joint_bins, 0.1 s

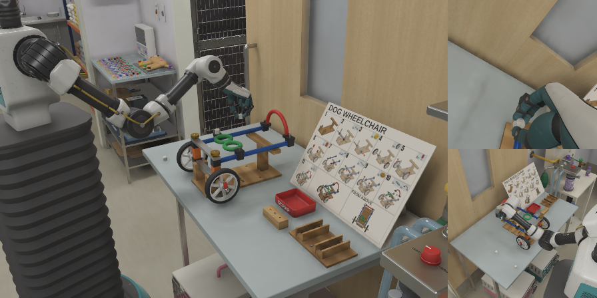R joints 38 11 84 -3 -86 20, 603 -351 190, 2 0 -100, 91 -42 1, 8, tips 15 35 124, 24 57 126, 6 59 125, -10 42 56, -22 42 51. Torso joints 436. Base. Camera -383 -1444 734, 58 70 -42, 76 -65 -5

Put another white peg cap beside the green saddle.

122 138 139 135 121 135 0 128 128 128 128 128 128 128 128 128 128 128 128 128 128 128 128 128 128 128
